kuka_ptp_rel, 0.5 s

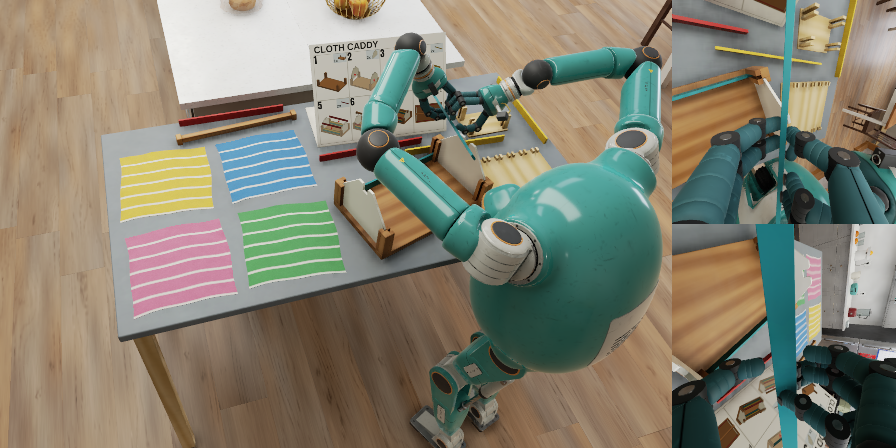R joints 76 80 -57 133 87 -36 15, 410 -69 1106, 38 72 -57, 27 50 82, 36, tips 0 -27 129, 12 26 131, -12 26 131. L joints 98 30 -61 70 117 -85 130, 456 -84 1107, -24 -47 -85, -31 -79 52, 0, tips 0 8 145, 12 -9 146, -12 -9 146. Torso joints 488. Base. Camera -293 929 2090, 48 -42 -77, -62 -79 5

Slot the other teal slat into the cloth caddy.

R: PTP_REL {A1 -1.58, A2 9.17, A3 4.75, A4 0.89, A5 15.38, A6 0.34, A7 -11.91}
R: GRIP(36.0)
L: PTP_REL {A1 -0.01, A2 -0.01, A3 0.00, A4 -0.05, A5 0.00, A6 -0.01, A7 -0.04}
